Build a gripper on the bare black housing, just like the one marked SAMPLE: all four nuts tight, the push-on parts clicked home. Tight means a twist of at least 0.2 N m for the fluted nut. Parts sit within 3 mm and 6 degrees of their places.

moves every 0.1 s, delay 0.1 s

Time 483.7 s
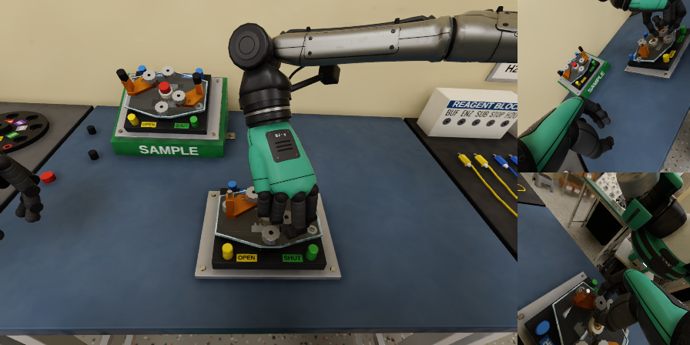C543 R511573304502600497535497406023t515528624i524566625m506566625r490540566l479539560e574510300 L425565294500600500458500409021t515472625i524435626m506436626r490460566l478461560e374554209 E484532

Rt501512497i499494499m500495499r500500497l501500497
Rt501517495i499492498m500492498
Rr500500497l501501497
Rt501516495i499491497m500493497r500500497l501500497
Rt501515496i499492498l500500498
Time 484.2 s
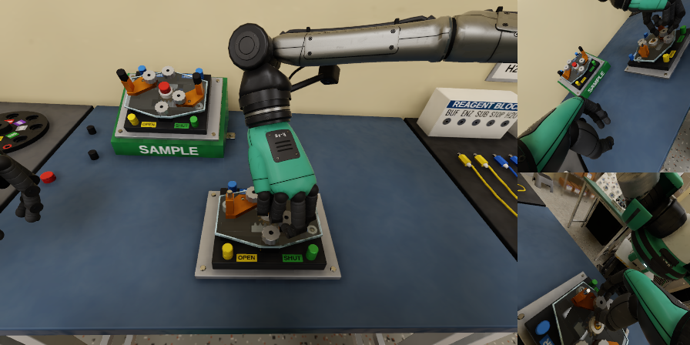C543 R511573304502600497535496406019t515531624i523565625m507565625r490540563l479539557e574510300 L425565294500600500458500409021t515472625i524435626m506436626r490460566l478461560e374554209 E484532

Rt501514496r500500497l500500498
Rt501513496i499493498m499494498l500500498
Rt501512496m499495498r500501497l500501498
Rt501511497i499494499l500501498
Rm500496499
R501499500r499501499l500501499
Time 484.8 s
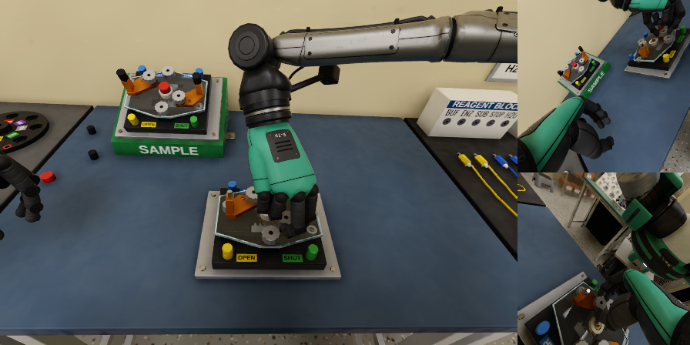C543 R511573304502600497535496406019t515530624i524565625m506564625r491541558l479540552e574510300 L425565294500600500458500409021t515472625i524435626m506436626r490460566l478461560e374554209 E484532

R503499500r499501499
R505500500t501509497i499495498l500501499
R507500500t501508498r500501499
R507500499i500496499m500497499
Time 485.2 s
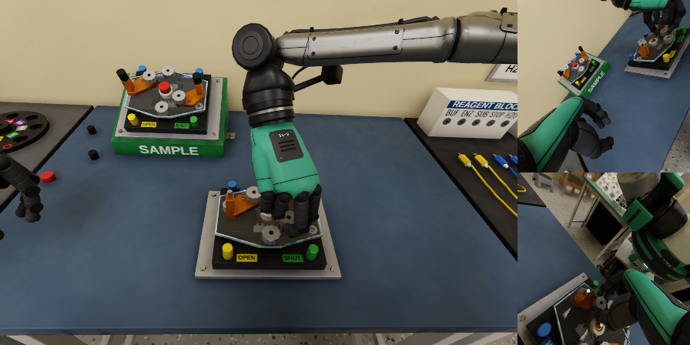C543 R512573304502600497535497406019t515530624i523565625m506565625r490542557l478541551e575510300 L425565294500600500458500409021t515472625i524435626m506436626r490460566l478461560e374554209 E484532

R506499500t502510498i500496499m500497499r500501499
R504499500t502512497i499495499m500496498
Rt501508498i499497499m500497499
Rt501507498
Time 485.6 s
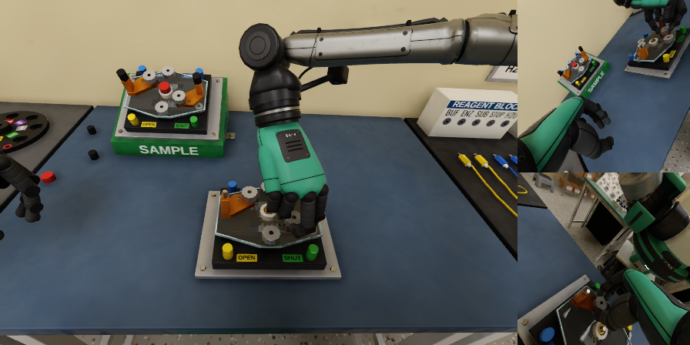C543 R514573304502600497535497406019t515530624i523564625m506565625r490543556l478542551e577510299 L425565294500600500458500409021t515472625i524435626m506436626r490460566l478461560e374554209 E484532

Rt501508498
Rt501507498
Rr500500501
hold
R501500500500499500500t501504500i500498500m500499500r500501500
Rt500500501i500501500m500501500r500500499
R500499500500499500500t500499500
Rt500499500i500502500m500502500
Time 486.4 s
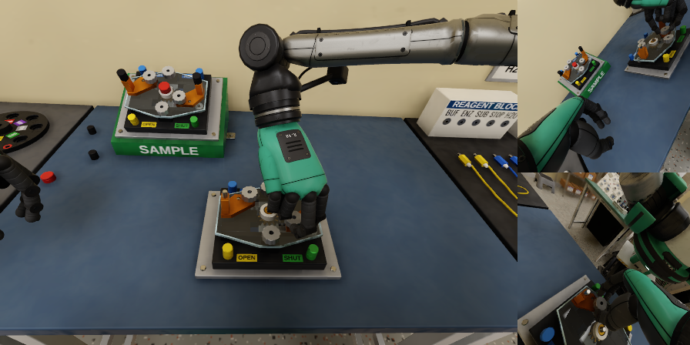C543 R514573304502600497536496407022t514528625i523565625m506566625r490543556l478542551e577510299 L425565294500600500458500409021t515472625i524435626m506436626r490460566l478461560e374554209 E484532

Rt500498499i500503500m500502500
R500500499t500497500i500504500m500503500
Rt500496500m500503500r500499502l500499501e500497499
Ri500502500m500503500r500497503l500499503
R500497500t501498500r500499506l500499503 L502499500500499500500t500503500i500497500m500496500
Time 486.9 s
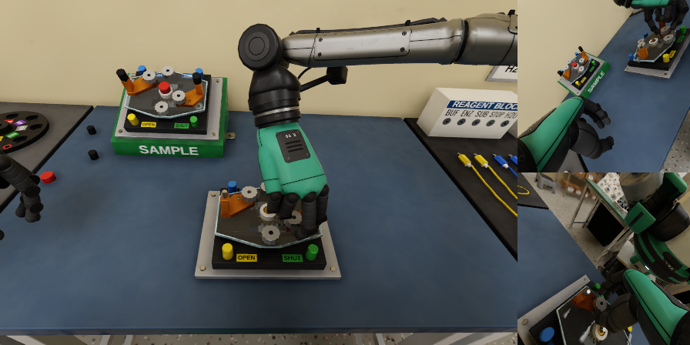C543 R514573304502600497536496407029t514525624i523569625m506569625r490542556l478541551e576510299 L425565294500600500458500409021t515472625i524435626m506436626r490460566l478461560e374554209 E484532

R500491500i500501500r500499504l501499506 L509499501500497500500t500506500i500494500m500494500
R503481501500503500500t501499500l500500504 L520497502500494500500
R512470502500513500500r500500502l500500503e518491489 L535495504501489500500
R522465504500524500500m501500500r500500502l500500502e533491481 L547494506501485500500
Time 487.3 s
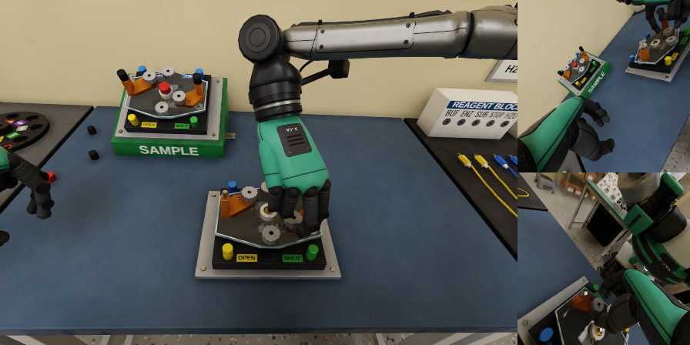C543 R514570304502600497535496406032t515523624i523571625m506571625r490540562l478540557e577509298 L429565295500600499461500408031t514476625i524430626m506430626r490460566l478461560e375556212 E484532

R531469505501535501500r500500502e546499474 L555493507501482500500
R536478507501541501500r500500502e551506469 L557493507501481500500e529506570
R539485507500544500500r500500502e551513465 L558494507501481500500e530490569
R538488507500544500500r500500502l501499501e548519463 L558494507501481500500e532473566
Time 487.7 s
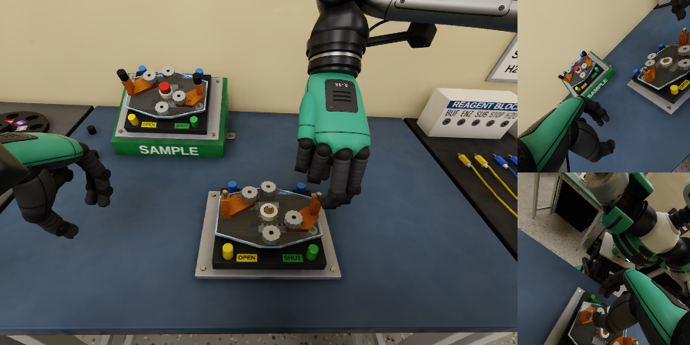C543 R525558306500600498491498400032t515523624i523571625m507571625r490540564l478540559e593508288 L450562297500600501484501401033t514477625i524429626m506430626r490460566l478461560e383560236 E484532

R538491506500544500500e544525461 L558495507500481500500e536463562
R538494507500544500500e539529459 L558496506500481500500e543458557
R537496506499544499500e534536459 L558497507501481500500e548456550
R537498507500544499500 L557498507501481500500e553456542
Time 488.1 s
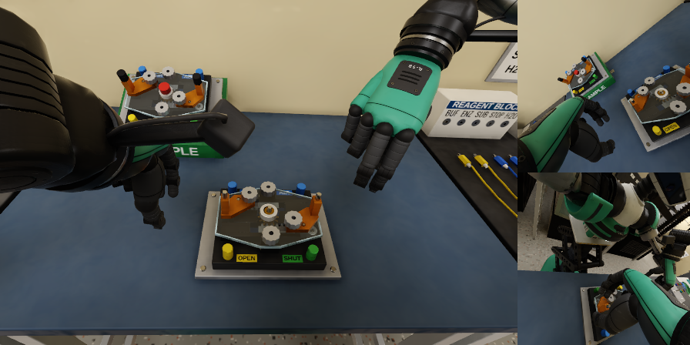C543 R541554309499600499434498425032t515523624i523571625m507571625r490540566l479539560e612517272 L473561300499600501511501401033t514477625i524429626m506430626r490460566l478461560e398547262 E484532

R538500507500544499500 L557499507501481499500e558455534
R538502507500544499500 L557501507500481499500e560456525
R537505506500544499500 L556504506500482500500e563462517
R536507506500544499500 L551507506501484500500e560467509
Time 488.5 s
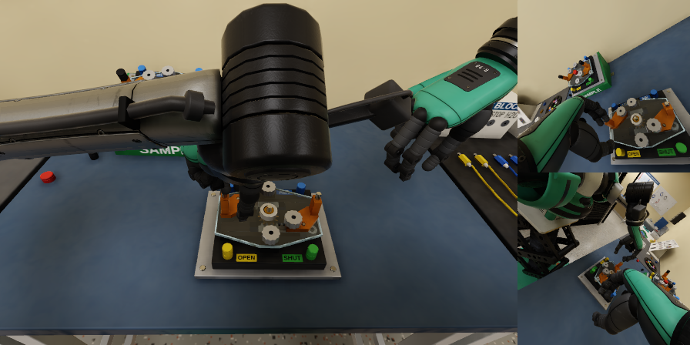C543 R556554312499600499402499478032t515523624i523571625m507571625r490540566l479539560e621534255 L497561302499600502537502407033t515477625i524429626m506430626r490460566l478461560e422529276 E484532

R536511506499543500500 L540514504501487500500e547476503
R533515506499540500500 L527517503501491499500e532481499
R527519505500532499500 L513516501e516488498
R519521503500523498500 L503512500500499499500e504495499
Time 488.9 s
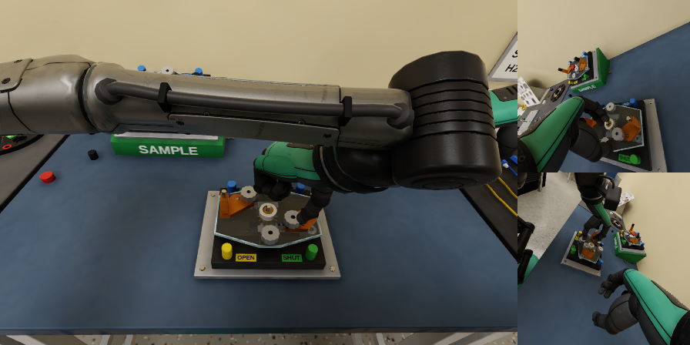C543 R571558315499600499407499538032t515523624i523571625m507571625r490540566l479539560e622548240 L513566304497600503555504416033t515477625i524429626m506430626r490460566l478461560e443518278 E484532

R510518502500513499500 L499506500e499499500
R504513501500506500500 L499502500e499500500
R501506500
hold
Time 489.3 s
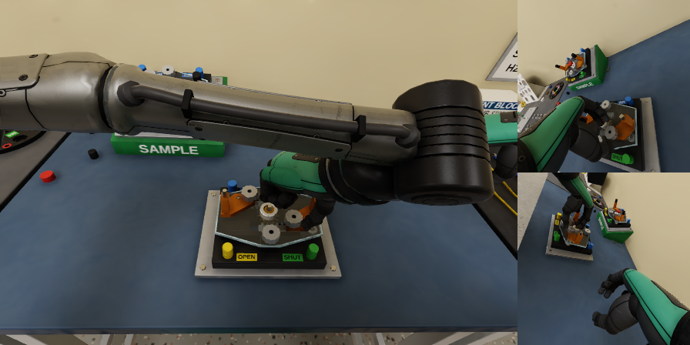C543 R576565316499600499418500558032t515523624i523571625m507571625r490540566l479539560e621553233 L515569304498600502555503417033t515477625i524429626m506430626r490460566l478461560e444516278 E484532

hold
R499500500
L500502500500501500500t500498500i500501500m500501500
L500507500500503500500
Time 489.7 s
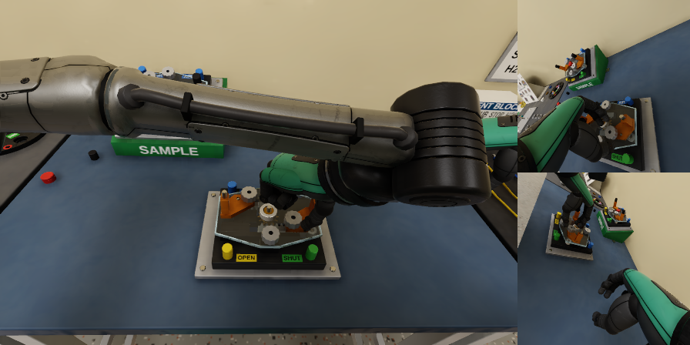C543 R576566316499600499418500558032t515523624i523571625m507571625r490540566l479539560e621553232 L514569304498600503555503417033t515477625i524429626m506430626r490460566l478461560e444516278 E484532

L500511500500504500500
L500510500
L500507500
hold
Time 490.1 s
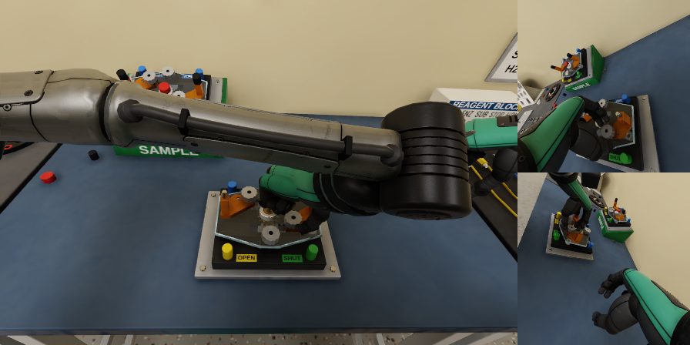C543 R576566316499600499418500558032t515523624i523571625m507571625r490540566l479539560e621553232 L515573304498600503552503415030t515476625i524430626m506430626r490460566l478461560e443518278 E484532

L500501499
hold
hold
L499499500500501500500t500496500i500505500m500505500
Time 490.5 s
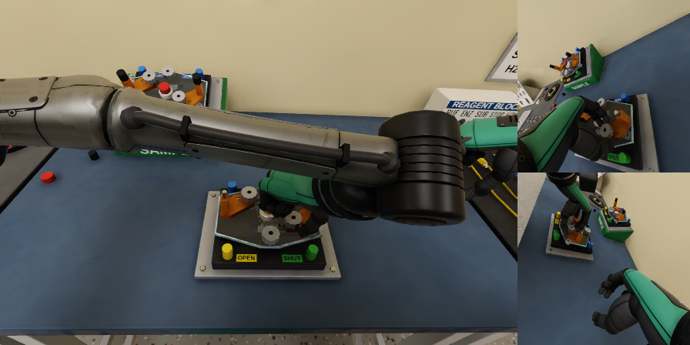C543 R576566316499600499418500558032t515523624i523571625m507571625r490540566l479539560e621553232 L515574304498600503552503415030t515476625i524430626m506431626r490460566l478461560e443518278 E484532

Lt500495500i500506500m500506500
L499500500500502500500t500495500i500507500m500506500
L500500499500502500500t500498500i500506500m500505500
L500500499500503500500t502484495i498509497m500508496r500500499l501500499
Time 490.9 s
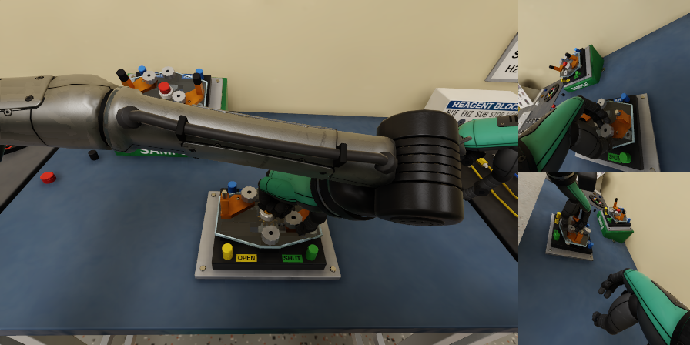C543 R576566316499600499418500558032t515523624i523571625m507571625r490540566l479539560e621553232 L514574304498600503551503414022t515472625i524435626m506435626r490460566l478461560e443518278 E484532

L500500499500505500500t504468487i497516494m499514493r500500497l501500497
L500500500500512500500t505462482i497519492m499517491
L500499500500520500500t504465484i497518493r500500497l501500497
L499499500500524500500t504465484i496520492m500518491r500500497l501500497e477495497
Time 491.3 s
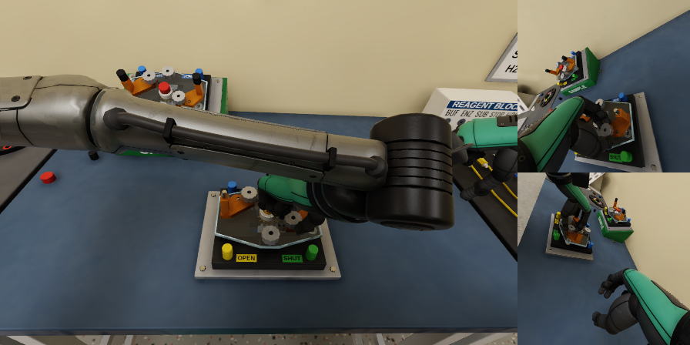C543 R576566316499600499418500558032t515523624i523571625m507571625r490540566l479539560e621553232 L514574304498600503543503410017t515469624i525437626m506437625r490460564l479461557e441518278 E484532

L499499500500525499500t503467485i496519492m500518492
L500499500500525499500t500469487i496519493m500515493r500500497l500500498
L501499500500526500500t497471488i497517494m499513495r500499497l500500498
L501499500500526500500t494473489i497516494m499510495
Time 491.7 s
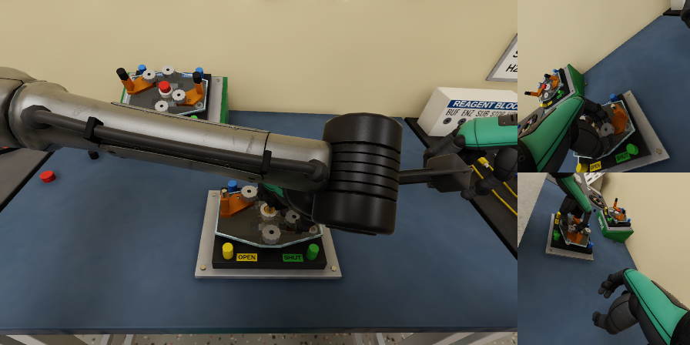C543 R576566316499600499418500558032t515523624i523571625m507571625r490540566l479539560e621553232 L514573304499600503510503401017t521470624i525437626m506439624r490460561l479461554e431517277 E484532

L501499499500524499500t492475490i498515494m500508496r500499498l500499498e478502494
L501499499500516499500t491476491i498515495m501507497r500499498
Lt490477492i497514496l500499499
Lt490476491m501510496r500499499l500499499
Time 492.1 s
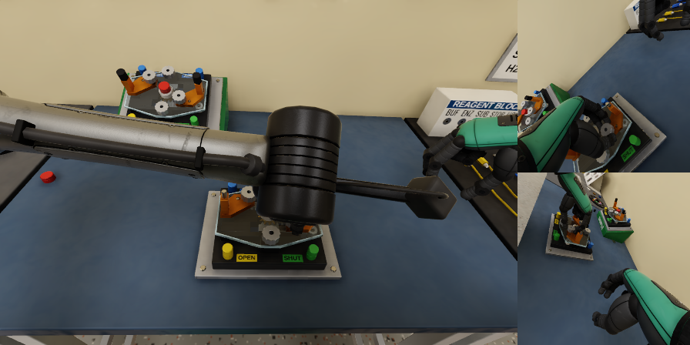C543 R576566316499600499418500558032t515523624i523571625m507571625r490540566l479539560e621553232 L514574304500600503479503402017t522469624i525437625m505439625r490459558l479460552e423518275 E484532

Li498511496m500513494
L499500500500501500500t492478491i499510496m500512494r499499499l500499499
L499500500500507500500t491479492m500512495r499499499
L499499500500513500500i498509497l500499500
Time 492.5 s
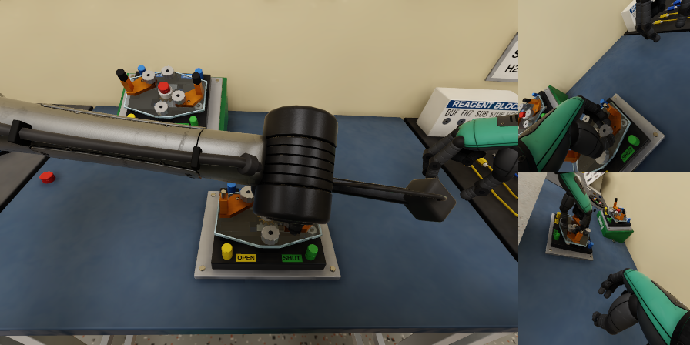C543 R576566316499600499418500558032t515523624i523571625m507571625r490540566l479539560e621553232 L514574304501600503478503403017t519469624i524439625m506436625r490458557l478459551e422518275 E484532

L499499500500517500500t491475490i498511496m500514494r500499499
L499499500500517500500t491474489
L498499501500511500500i499505498m499517492
L498499501500505500500t493475490
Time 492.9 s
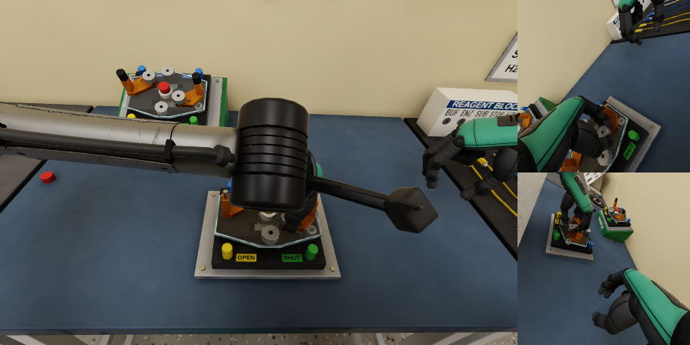C543 R576566316499600499418500558032t515523624i523571625m507571625r490540566l479539560e621553232 L515573304501600502459503409014t517468624i523443624m507435626r490457556l478458551e418520274 E484532

hold
hold
L499500501500499500500t495483494i500504499m499513495
L499500501500498501500t497494498i500501499m500504498
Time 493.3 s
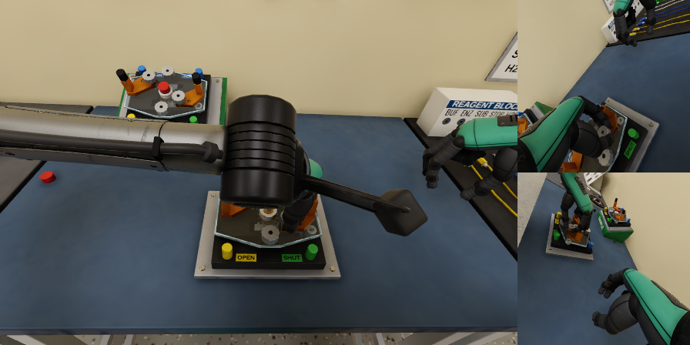C543 R576566316499600499418500558032t515523624i523571625m507571625r490540566l479539560e621553232 L514573304502600502456503410014t518468624i523443624m506435626r490457556l478458551e416520273 E484532

L498500501500496501500t500501500i500499500m500499500
L497500501500495501500t500501500i500498500
L497500501500493501500t499502500i500498500m500499500e505495501
L496499501500490501500t499502500i500498500m500498500
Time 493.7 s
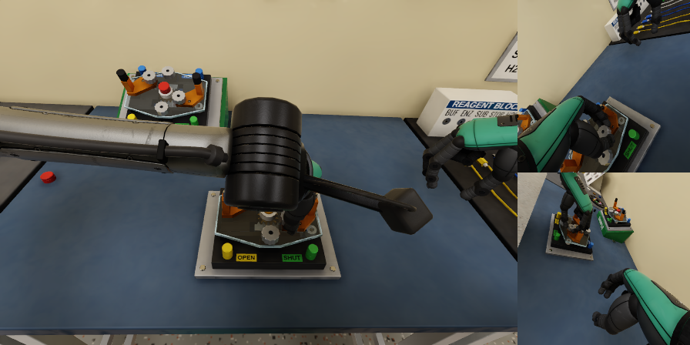C543 R576566316499600499418500558032t515523624i523571625m507571625r490540566l479539560e621553232 L514573304501600503460503408017t519469624i523441624m506433626r490457556l478458551e417520274 E484532

L497498500500481500500t498505500i500494500m500495499r500501501l500501501
L498497500500472500500t497506500i500492500m500497499r500501502
L500497499500462501500t496505500i500492501r500502506l501502505e537492509
L501498500500455501500t498502500i500495501m500501500r500501504l501501504
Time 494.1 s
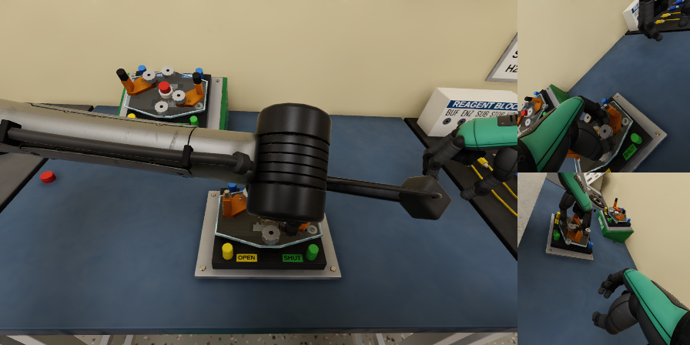C543 R576566316499600499418500558032t515523624i523571625m507571625r490540566l479539560e621553232 L513573304501600503485503401027t517474624i523435624m506430625r490458557l478459551e423518275 E484532

L502499500500449501500t499500500i500499501l501501506e551498508
L502500500500447501500r500502503
L501501499500446501500r500502503l501501503e552498501
L500502499500449501500r500501503l500500502e544497498
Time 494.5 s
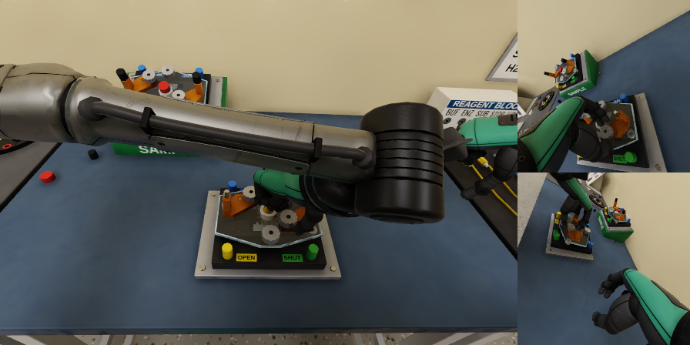C543 R576566316499600499418500558032t515523624i523571625m507571625r490540566l479539560e621553232 L513572304499600503550503414031t515476624i523431626m506430625r490460562l479461558e441517278 E484532

L500501500500466501500l500500501
Lr500499502
hold
hold
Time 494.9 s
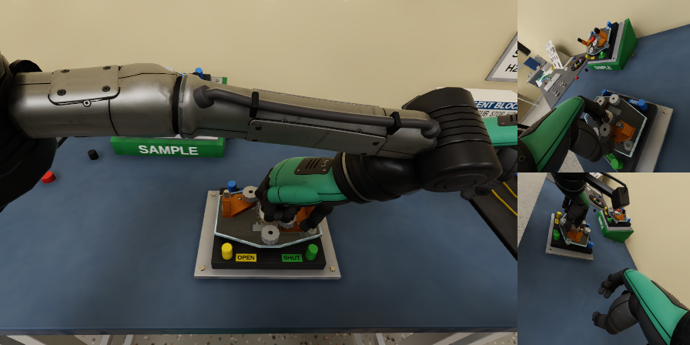C543 R576566316499600499418500558032t515523624i523571625m507571625r490540566l479539560e621553232 L513573304497600502585503448030t515476624i523431626m506431625r490461565l478461559e453517277 E484532

L498500499500498500500
L497501499500496500500e499496499
Le499496499
hold
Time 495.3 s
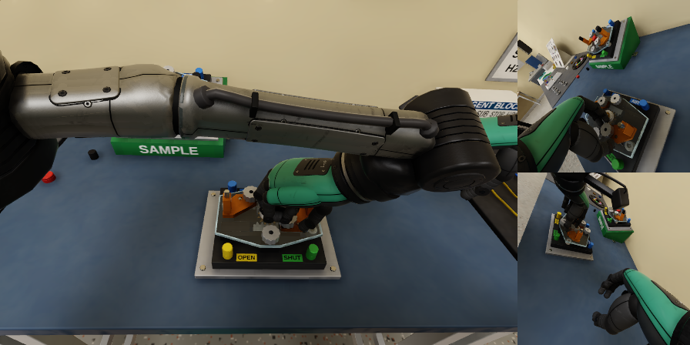C543 R576566316499600499418500558032t515523624i523571625m507571625r490540566l479539560e621553232 L513573304497600501586503450030t515476624i523431626m506431625r490460566l478461559e453517277 E484532

L500500499
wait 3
Lt500496500i500505500m500505500
hold
Lt500496500
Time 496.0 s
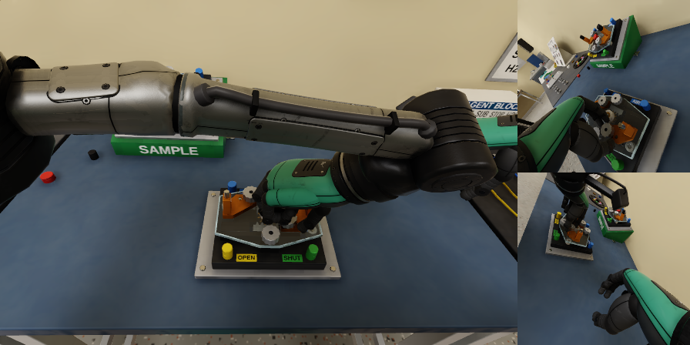C543 R576566316499600499418500558032t515523624i523571625m507571625r490540566l479539560e621553232 L512573304497600501587503450029t515475624i523432626m506432625r490460566l478461559e453516277 E484532

Lt500499500m500501500
Lt500493498i500505498m500503498r500500499l500500499
Lt501486496i499508497m500507497r500500497l501500497
Lt502482495i499510497m500508497
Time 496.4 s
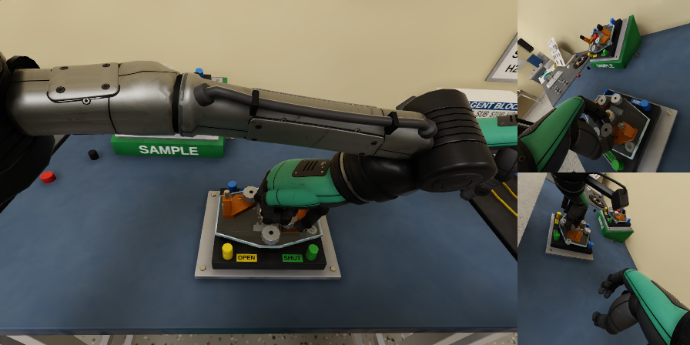C543 R576566316499600499418500558032t515523624i523571625m507571625r490540566l479539560e621553232 L512573304497600501587503450021t515471624i524435625m506436625r490460565l478461559e453516277 E484532

Lr500500497l501499497
Lt501489497i499508498m500504499r500500497l501500498
Ll500500498
L501500500t501491498r500500497l500500498
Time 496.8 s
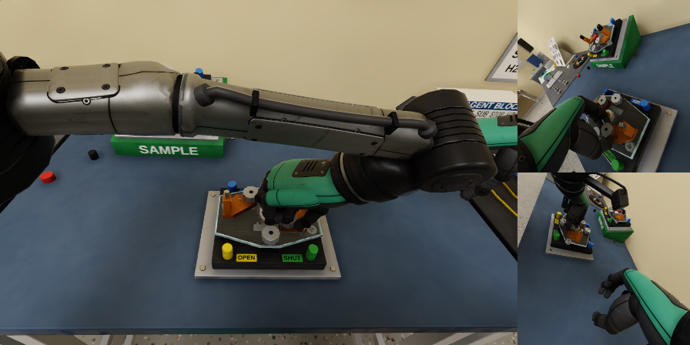C543 R576566316499600499418500558032t515523624i523571625m507571625r490540566l479539560e621553232 L512573304497600501587503450019t515470624i524435625m507437625r490460561l479460555e453516277 E484532

L503500500t501491498i498507498m500503499l500500498
L504499500500499500500t501492498r500499497l500499498
L505499500l500499498
L505500500t501492498i499506498m500502499
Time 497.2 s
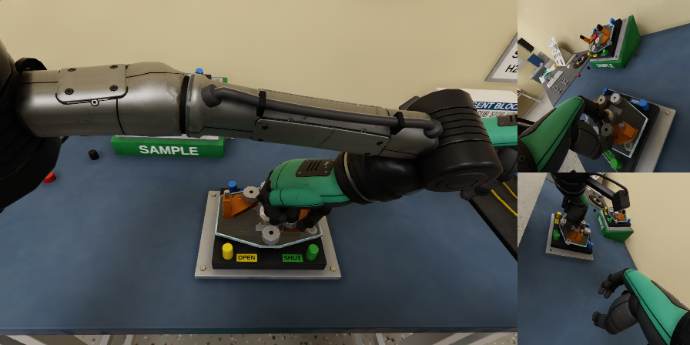C543 R576566316499600499418500558032t515523624i523571625m507571625r490540566l479539560e621553232 L514573304497600501587503451020t515471624i524435625m507437625r490460558l479460553e454516277 E484532

Lt501493498r500499499l500499499
Ll500499499
Lt501491498i499507499m500504499r499499499
Lt501489497i499508498r499499499
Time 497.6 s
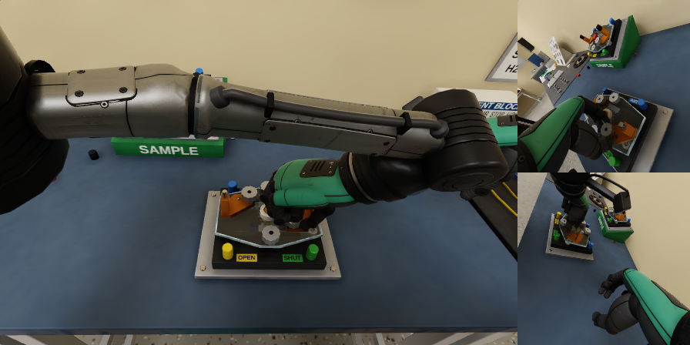C543 R576566316499600499418500558032t515523624i523571625m507571625r490540566l479539560e621553232 L515573304497600501587503451020t515471624i524435625m506437625r490459557l478458551e456517277 E484532

Lt502480493i498513496m499509497r499499500
L500500500500501500500t504469487i497519493m499514494
Lt504472489i498518494r500499500
L500499500500502500500t504471488i498519493
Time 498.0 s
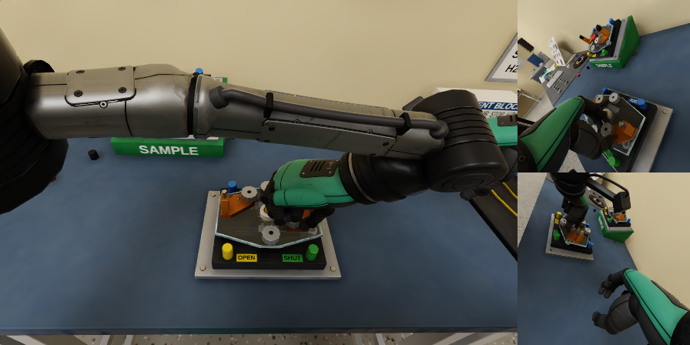C543 R576566316499600499418500558032t515523624i523571625m507571625r490540566l479539560e621553232 L514573304497600501587503451018t515469623i523435625m506438624r490458556l478458551e455517277 E484532

L500499500500503500500
L500499500501503500500t504472489i497519494
L500499500501509500500t504469487i496521493m500514494
L500499500500519500500t504466484i496522492m500515493
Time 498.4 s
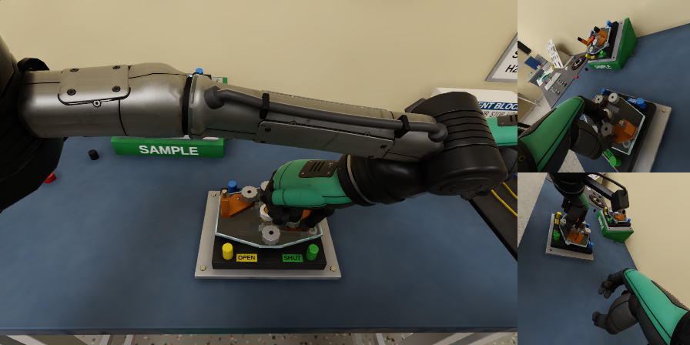C543 R576566316499600499418500558032t515523624i523571625m507571625r490540566l479539560e621553232 L514573304497600502585504447017t516469623i525435626m506439624r490457556l478458551e455516277 E484532

L500499501500528500500t504464482i496524490m499516492
L500499501500531500500t502467485i497523491m499514493e476490499
L501499501500531500500t500468486i497523491m500511494
L501499501500531500500t498470487i497522492m501510495
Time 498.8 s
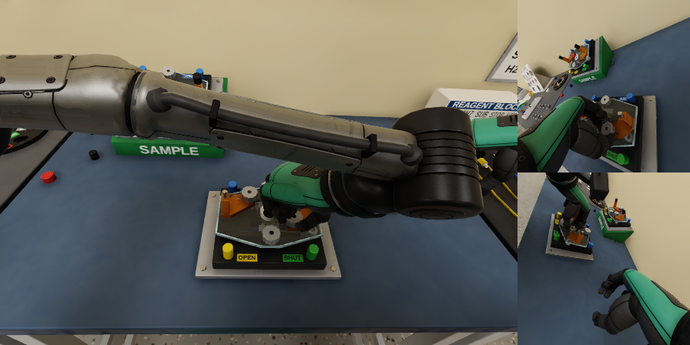C543 R576566316499600499418500558032t515523624i523571625m507571625r490540566l479539560e621553233 L514574304497600502560504420016t520468623i524434626m504441624r490457556l478458551e448514277 E484532

L502499501500525499500t495472488i497521492m501508496e477503500
L502499502500514499500t492475490i498520493m501506497
Lt490476490m501504497
Lt489477491m501503498
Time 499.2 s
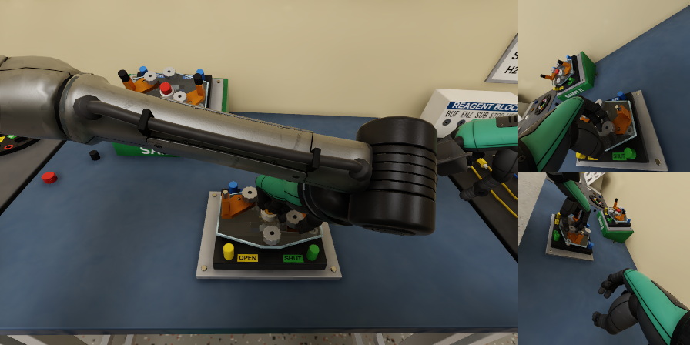C543 R576566316499600499418500558032t515523624i523571625m507571625r490540566l479539560e621553233 L514574304498600502537503407015t523468623i524434626m505443624r490457556l478458551e439514277 E484532

Lt489478491
L504498502501500500500t500489496i498510497m501502499
L506498501501498500500t513503501i500499500m499500500
L506498500500497500500t514505502i500497501m499499501
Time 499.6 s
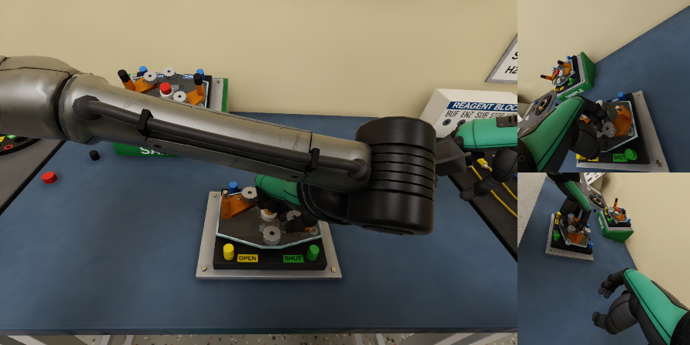C543 R576566316499600499418500558032t515523624i523571625m507571625r490540566l479539560e621553232 L514574304498600503537504407011t508465622i525435626m506443623r490457556l478458551e439514277 E484532

L506498500500499499500t513504501i500497500m499498500
Lt507501500i500498500m500499500
L502500501t503502500i500497500m500499499
Lt498506501i500495500m501492500r500501502l501502502
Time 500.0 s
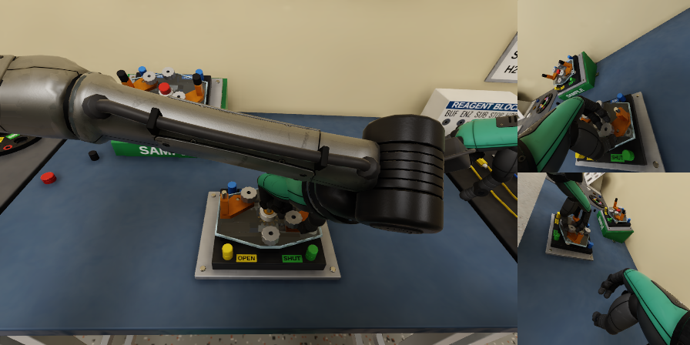C543 R576566316499600499418500558032t515523624i523571625m507571625r490540566l479539560e621553232 L514574304498600503539503408022t522471623i525431626m504438625r490457556l478458551e440514277 E484532

Lt495505501i499497500m501490500r500502506l501502503
Lt494504500i499499499m503490500l500502505
L500499499t496500500i499503499m502499500l500501504
L499492500t497499500r500500502
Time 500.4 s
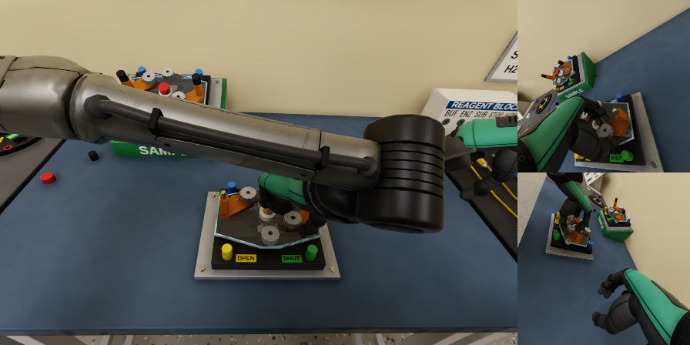C543 R576566316499600499418500558032t515523624i523571625m507571625r490540566l479539560e621553232 L515574304498600503539503408034t517476624i524428626m506427625r490459562l478461555e440514277 E484532

L498484500r500500502l501500502
L489474505500499500500r500500502
L477469511r500500502l501500502
L462473518500498500500r500500502l500500502
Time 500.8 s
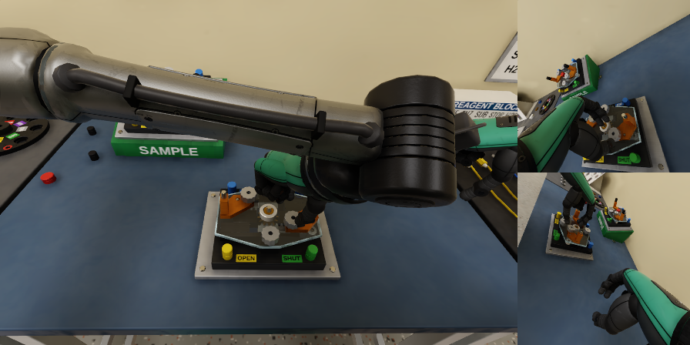C543 R576566316499600499418500558032t515523624i523571625m507571625r490540566l479539560e621553232 L512566306498600503539503408030t515475624i524431625m507430625r490459564l479461558e438512276 E484532

L453481522501497500500e460491489
L449489525501497500500
L448493525501497501500
L448497525
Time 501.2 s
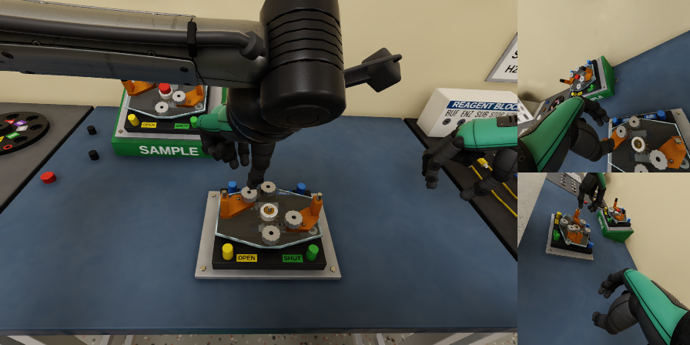C543 R576566316499600499418500558032t515523624i523571625m507571625r490540566l479539560e621553232 L493559315499600504543504410030t515475624i524431625m507430625r490459566l478461560e423509272 E484532

L448499525500498501500
L448501525501497500500e467504483
L448503525501497500500
L448504525501497500500
